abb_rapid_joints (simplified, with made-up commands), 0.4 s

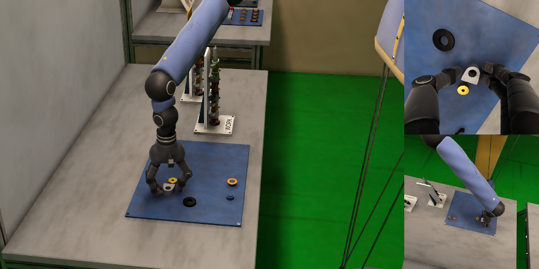R joints 72 15 -110 71 -61 -9 137, 793 -34 25, 0 0 -100, 99 17 0, 42, tips 0 -33 177, 15 31 178, -15 30 179. Torso joints 900. Base. Camera 666 1321 1022, 1 -86 -51, -100 -1 0
MoveAbsJ [72.0,15.2,-110.0,71.1,-61.2,-9.1,137.2], v10, fine, tool0;
g_MoveTo 41.5;
Set_thumb [0.0,-33.1,176.9];
Set_index [15.2,31.5,177.9];
Set_middle [-15.2,30.4,178.5];
Set_torso [900.3];
Set_base [0.0,0.0,0.0];

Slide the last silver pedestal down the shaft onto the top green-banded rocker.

MoveAbsJ [71.9,15.1,-110.0,70.8,-61.1,-9.1,137.0], v10, fine, tool0;
g_MoveTo 41.4;
Set_thumb [0.0,-33.4,176.9];
Set_index [15.2,31.4,178.7];
Set_middle [-15.2,30.5,178.5];
